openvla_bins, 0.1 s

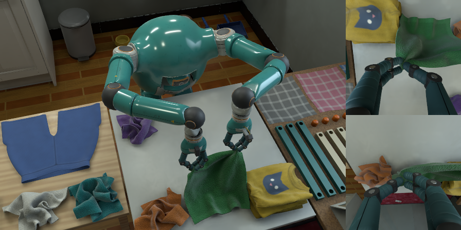R 74 185 1190, 4 75 66, 96 -21 19, 0, tips 0 -9 143, 12 8 145, -12 8 145. L 236 119 1220, 3 75 66, -96 20 -18, 0, tips 0 8 143, 12 -9 145, -12 -9 145. Base. Camera 1993, 2 -61 -79

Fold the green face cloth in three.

127 115 124 128 128 128 0 128 128 128 128 128 128 128 128 128 129 118 125 128 128 128 0 128 128 128 128 128 128 128 128 128 128 128 128
